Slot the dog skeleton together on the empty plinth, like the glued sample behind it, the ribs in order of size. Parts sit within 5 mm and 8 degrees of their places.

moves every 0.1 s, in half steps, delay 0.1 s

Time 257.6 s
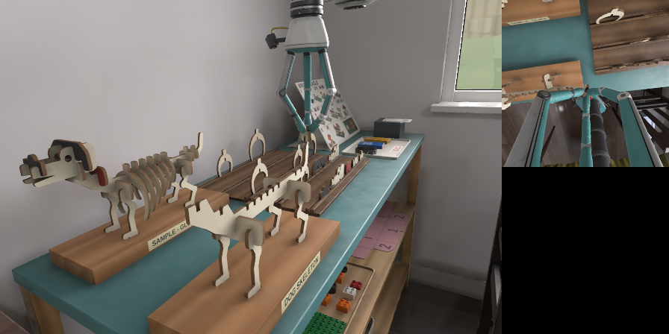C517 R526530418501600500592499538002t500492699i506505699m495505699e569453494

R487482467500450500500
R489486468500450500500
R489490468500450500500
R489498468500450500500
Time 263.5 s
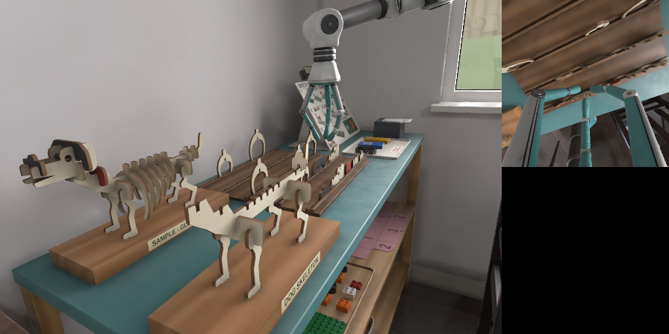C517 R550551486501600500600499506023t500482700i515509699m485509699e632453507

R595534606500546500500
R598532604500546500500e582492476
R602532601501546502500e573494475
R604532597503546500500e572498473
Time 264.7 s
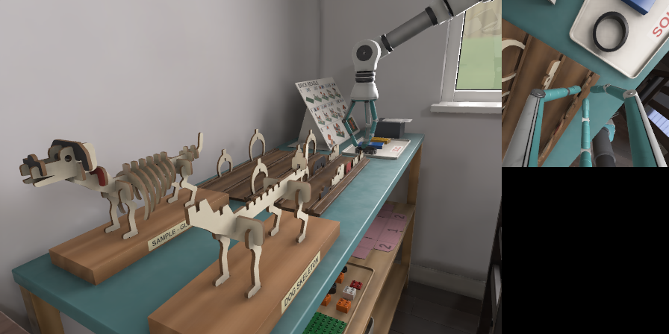C517 R589568528500600499586500449023t500482700i515509699m485509699e662451498

hold
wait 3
R498498497
R496498495
hold
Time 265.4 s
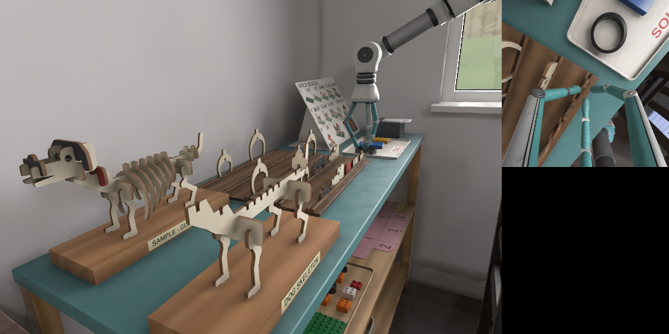C517 R590569528500600500586500449023t500482700i515509699m485509699e662451497

hold
hold
R500504500
R500514500500502497500
R500524500
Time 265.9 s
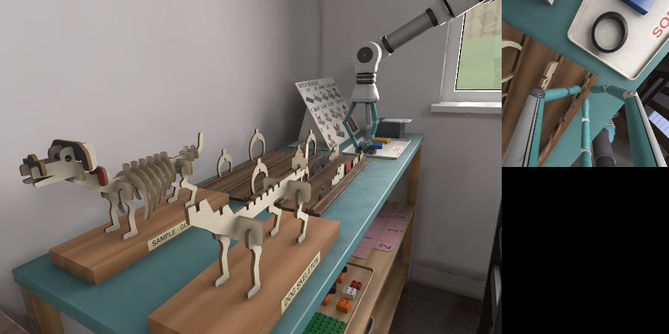C517 R589569528500600500586500449023t500482700i515509699m485509699e662451498

R499530498
R502528499
R500520497
R500512497
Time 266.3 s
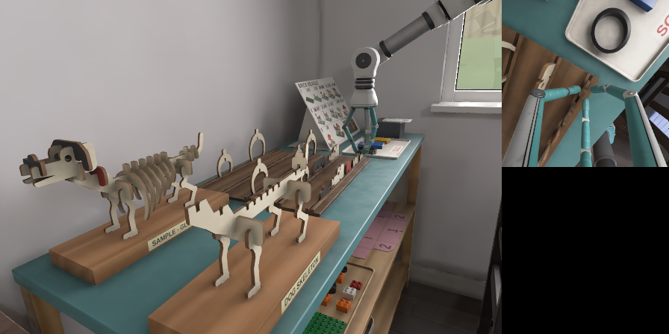C517 R590574529501600500585499448023t500482700i515509699m485509699e659452499

hold
hold
hold
hold
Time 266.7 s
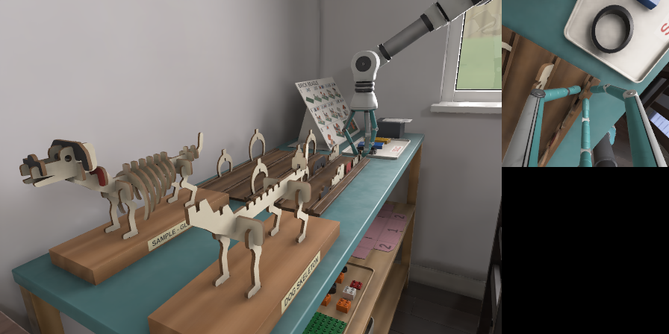C517 R590575529501600500585499448023t500482700i515509699m485509699e658452499

Rt500511500i491494500m510494500
hold
Rm507495500
Rt500506499i495496500m504496500
Rt500509498i493494499m505494499
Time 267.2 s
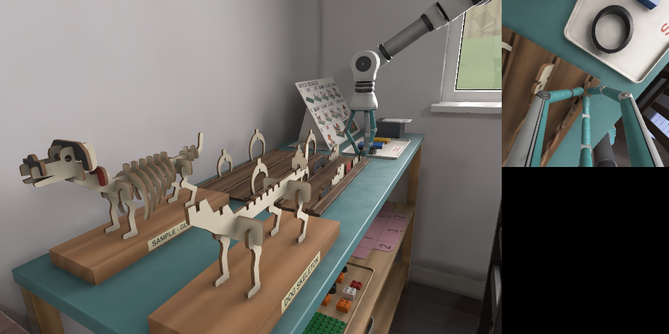C517 R590575529501600500585499448007t500490701i508506700m493506700e658452499

Rt500513496i491492498m507492497
Rt500515495i492491497m507491496
Rt500517493i492489495m508489495
Rt500519492i493488494m508488494
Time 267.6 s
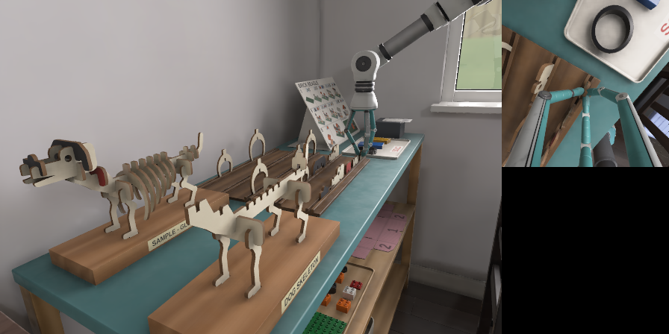C517 R590575529501600500585499448003t500491701i505505701m494505701e658452499

hold
hold
hold
R496476495
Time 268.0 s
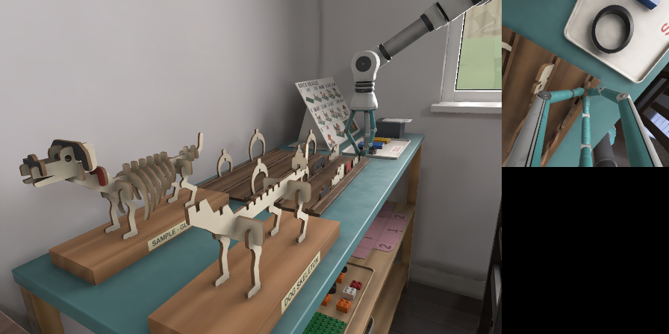C517 R590575529501600500585499448003t500492700i505505700m494505700e658452499

R490456490e509500496
R469438473500492500500
R444430452500484500500
R420434430500474500500
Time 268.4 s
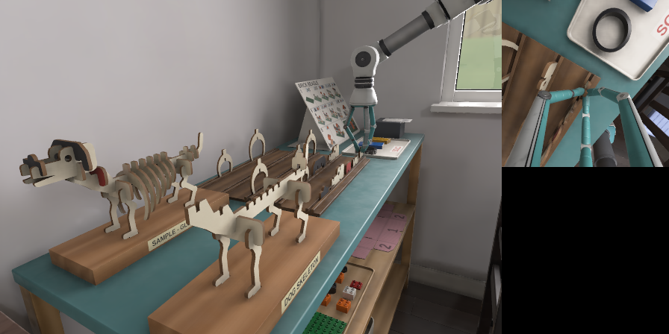C517 R588571527501600500586499449003t500492700i505505700m494505700e660452499

R406440416500466500500
R400448408500460500500e445506524
R401454402500458500500e438510524
R401456399500456500500e429512526
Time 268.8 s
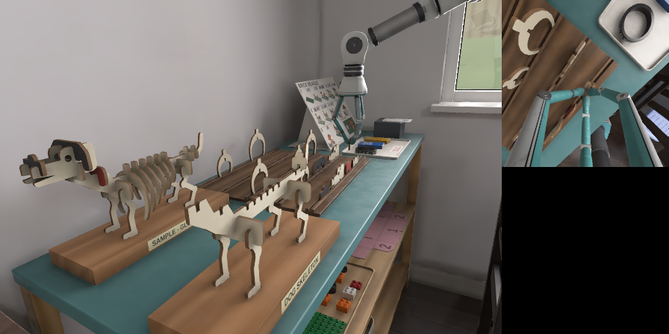C517 R575561516501600500593500463003t500492700i505505700m494505700e655450501

R403458395499456498500e425512527
R406456393499456498500
R411458389497456500500
R414458387498454501500
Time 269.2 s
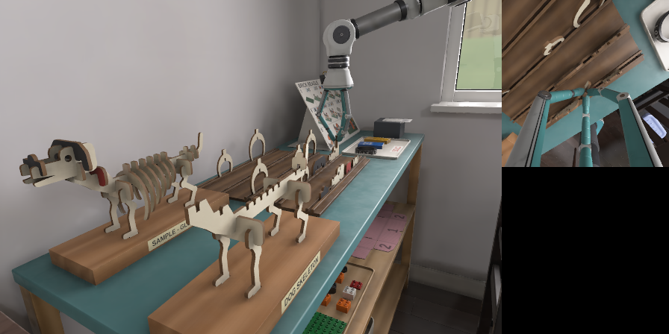C517 R560555500501600500599499487003t500492700i505505700m494505700e643452505

R418458384498454501500
R421456382500454500500
R424458380500456500500
R430456377500456500500
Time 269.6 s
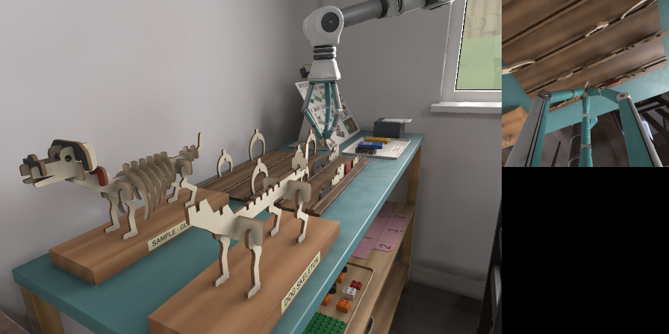C517 R546548482501600500599499512003t500492700i505505700m494505700e628453507

R433456375500454500500
R439456373500454500500
R441458372498454501500
R445458368498456501500e377496480
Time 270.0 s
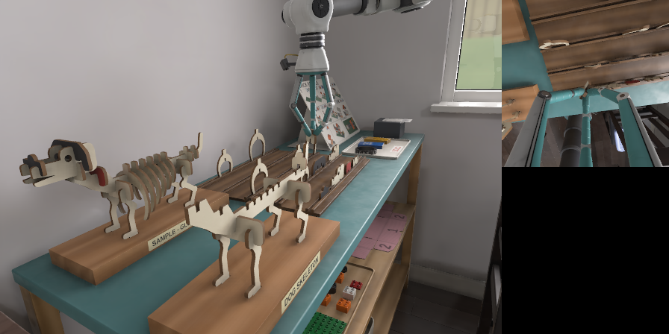C517 R535542462501600501593499536003t500492700i505505700m494505700e609455507

R448458369498456501500
R454456367500456500500
R457458364500456500500
R461458362500456500500
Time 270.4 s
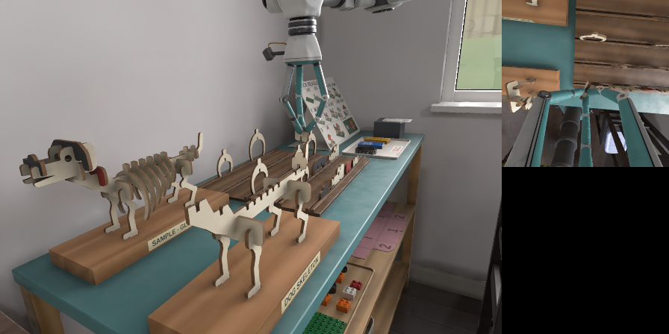C517 R527535442501600500582499558003t500492700i505505700m494505700e589454503

R463462362500456500500
R467470360499456498500
R472486361499456498500e386494428
R477514374498466501500
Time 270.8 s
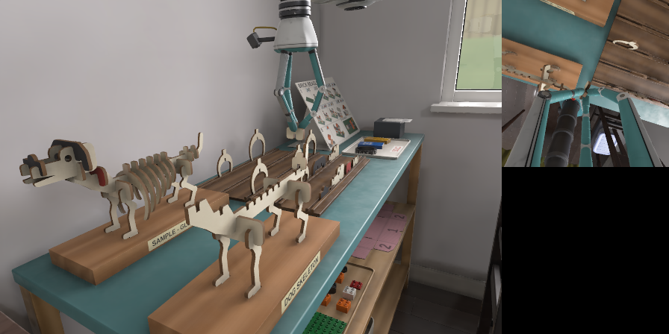C517 R521530420501600501565499576003t500492700i505505700m494505700e568453493

R486542395498476501500
R493556430
R497558460
R501542482
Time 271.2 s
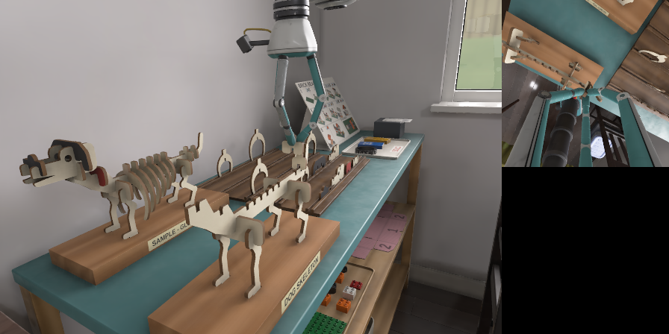C517 R517534403501600501553499585003t500492700i505505700m494505700e553454482

hold
hold
hold
hold
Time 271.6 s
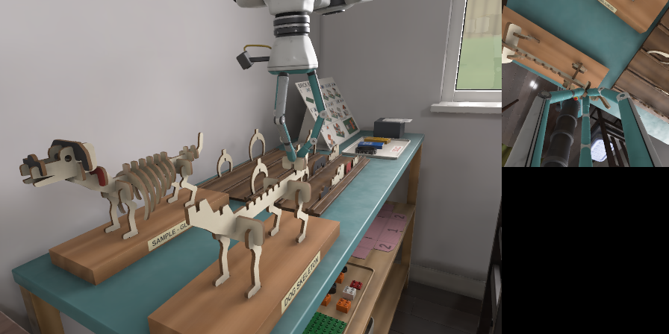C517 R517540400501600500552499585003t500492700i505505700m494505700e552457481

hold
hold
hold
R504498499
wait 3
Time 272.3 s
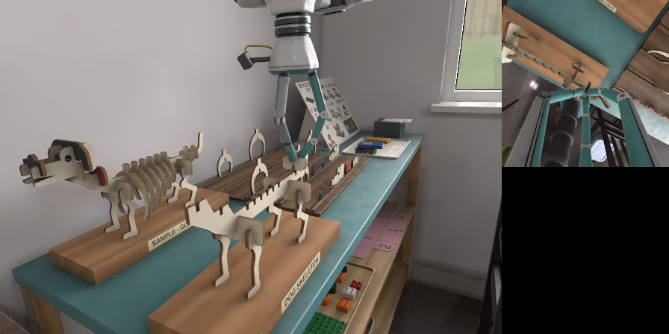C517 R518540401501600500552499585003t500492700i505505700m494505700e552457481

hold
R499498496503500498500
R498498494505498494500
R498500494
R501504494
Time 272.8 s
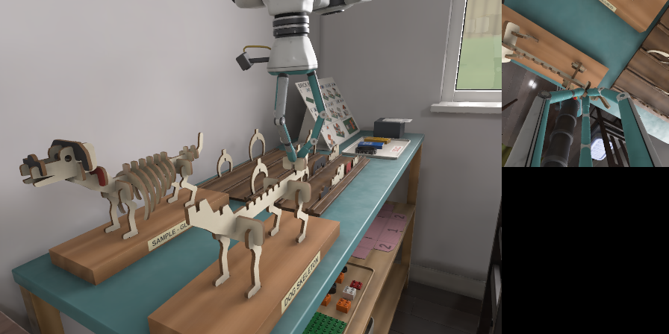C517 R517540401503600502552497586003t500492700i505505700m494505700e551457480

R503508498
R504510499
R502508499
R500508497
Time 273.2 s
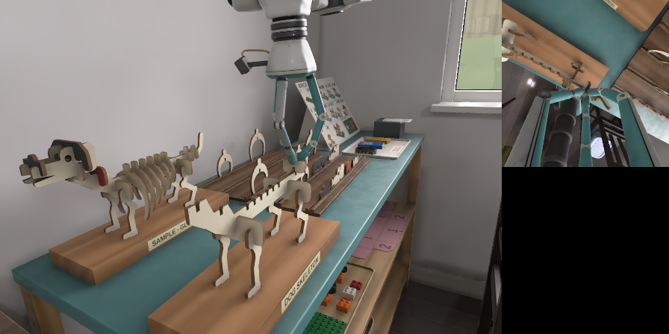C517 R518541400504600502551496586003t500492700i505505700m494505700e550458479

hold
R503500498
hold
hold
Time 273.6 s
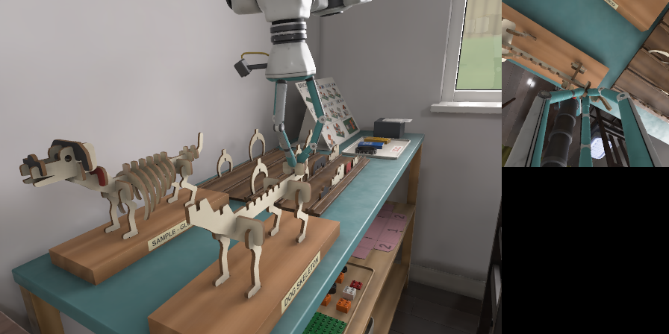C517 R517542400504600502551496586002t500492700i505505700m494505699e550458479

Rt500501500i500499500m500499500
R502496496t500501500i499500500m500500501
R502488496t500499500i501500500m499500500
R503476498t500499499m499500499
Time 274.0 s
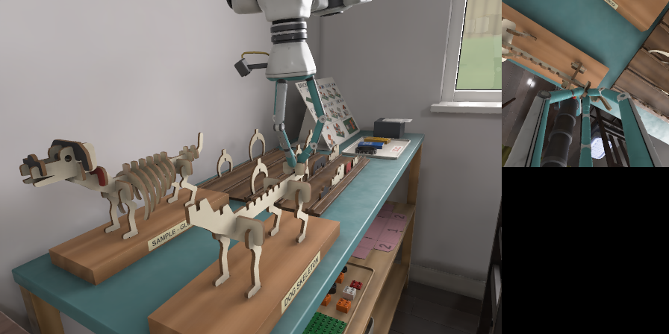C517 R517542400504600502551496586005t500490701i505506700m493506700e550458479

R502458499t500499499i502500499m498500499
R502448499t500498500i503501500m497501500
R502456499t500493500i509504500m493503500
R502472496i508503500
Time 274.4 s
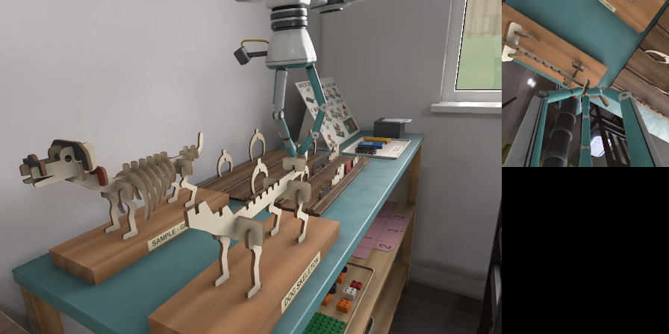C517 R517536400504600502551496586010t500488700i508507700m491507700e550456479

R503488498m495502500
Ri502500500m498500500
hold
Rt500501500
Rt500487500i490494500m488507500
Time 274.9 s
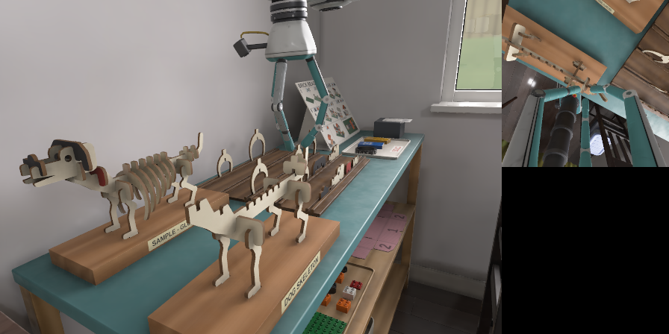C517 R518534400504600502551496586023t500482700i515509700m485509699e550455479

Rt500480502i479487491m482511502
Rt500474504i479487491m479512503
Rt500473502i480488489m480512501
Rt500473500i481489488m482510499
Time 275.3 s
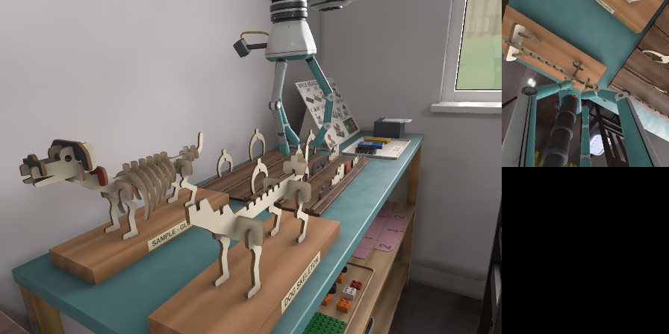C517 R517534400504600502551496586049t500456703i494496692m464521702e550455479

Rt500473498i481489486m484509497
Rt500476497i484491486
Rt500482498i489494489
Rt500486498i493496490
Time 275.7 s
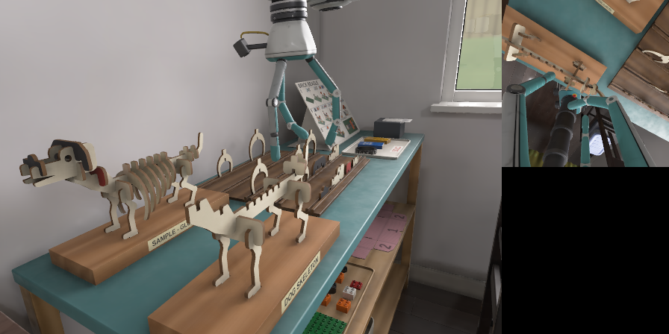C517 R517534400504600502551496586104t500421701i471483674m446531699e550455479

Rt500489499i496498492
Rt500490498i497498492
Rt500490498i498499492
Rt500491498i498499492
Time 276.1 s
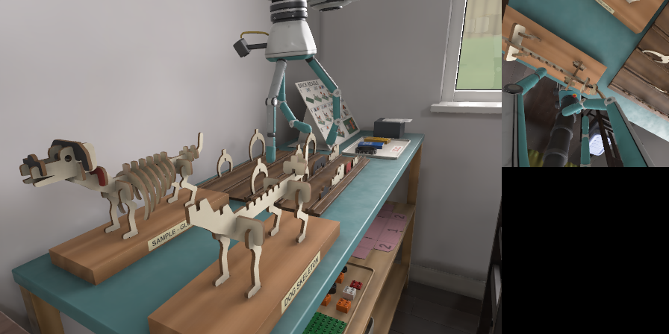C517 R517534400504600502551496586119t500406699i465480663m445532699e550455479

Rt500494499i498499492
Ri498499492
Ri499499491
R502508496492504503500i499499491
